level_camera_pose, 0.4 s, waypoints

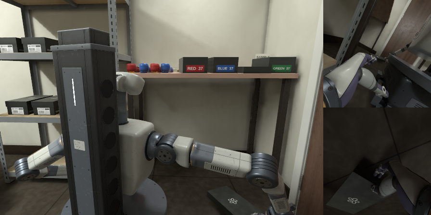R 479 781 810, -36 43 83, 13 90 -41, 29, tips 16 25 124, 24 68 125, 6 71 125, -10 43 56, -22 41 51. L -385 659 1004, 63 24 -74, -77 34 -54, 96, tips 15 12 123, 21 -106 124, 4 -106 125, -13 -107 122, -28 -104 102. Base. Camera 854, 0 21 98, 100 0 0
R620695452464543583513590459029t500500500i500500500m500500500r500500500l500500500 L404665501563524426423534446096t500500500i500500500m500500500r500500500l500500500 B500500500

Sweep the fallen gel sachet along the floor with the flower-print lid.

R621673449476538589506593463013t504539483i497481494m499473485l501500500
